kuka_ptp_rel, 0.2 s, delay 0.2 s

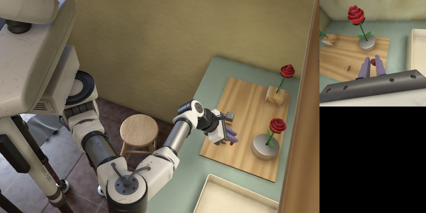R joints 61 102 -98 133 -137 63 85, 760 35 150, 75 5 -66, 6 -100 0, 16. Torso joints 611. Base. Camera 527 -522 998, -4 62 -78, 100 7 0

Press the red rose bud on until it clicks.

PTP_REL {A1 -2.44, A2 2.67, A3 2.92, A4 -6.38, A5 6.80, A6 -1.49, A7 -5.10}
GRIP(0.0)
SET_torso({t1 -0.8})
